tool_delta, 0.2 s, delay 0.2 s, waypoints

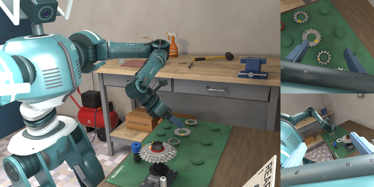R -297 146 553, 73 19 66, 66 6 -75, 110. L 101 434 891, 66 73 20, 31 -1 -95, 87. Base. Camera 536, -3 33 94, 100 7 0

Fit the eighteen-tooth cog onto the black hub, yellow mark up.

R500500500 L497452560525501475500 B499500500
